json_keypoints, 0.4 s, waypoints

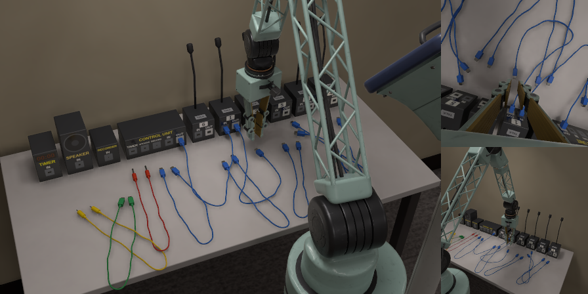R -39 -633 82, 1 -2 -100, 98 20 0, 21. Base. Camera 625 730 1317, -28 -70 -65, -93 37 0
{"arm": {"points": [-40.0, -630.5, 201.8, -59.1, -636.6, 81.8, -19.4, -628.4, 81.9]}, "base": [0.0, 0.0, 0.000]}

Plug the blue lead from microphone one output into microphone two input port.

{"arm": {"points": [-43.6, -620.7, 200.8, -63.2, -625.7, 80.8, -23.7, -616.6, 80.8]}, "base": [-0.2, 0.1, 0.000]}
